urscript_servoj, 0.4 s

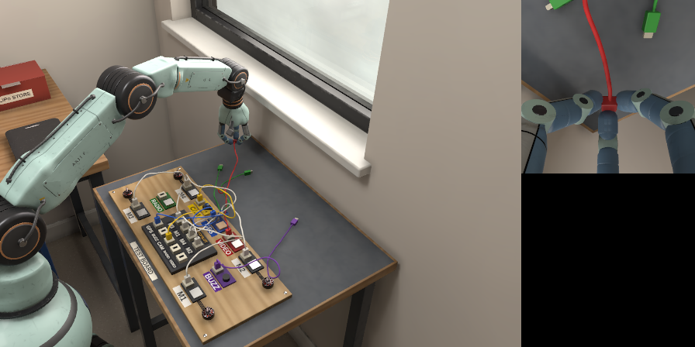R joints 4 49 52 9 60 -99, 683 -14 84, 17 11 -98, -4 99 10, 10, tips 0 -13 146, 12 9 146, -10 5 145. Torso joints 228. Base. Camera -310 -828 934, 64 46 -61, 59 -81 0
servoj([0.0636, 0.8488, 0.9063, 0.1495, 1.0540, -1.7252])
rq_move(236)
set_thumb([0.000, -0.013, 0.146])
set_index([0.012, 0.009, 0.146])
set_middle([-0.010, 0.005, 0.145])
set_torso([0.228])
set_base([0.000, 0.000, 0.0000])

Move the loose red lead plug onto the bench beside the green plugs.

servoj([0.0344, 0.9386, 0.8451, 0.0789, 1.1002, -1.6920])
rq_move(255)
set_thumb([0.000, -0.006, 0.143])
set_index([0.002, 0.001, 0.141])
set_middle([-0.003, 0.002, 0.141])
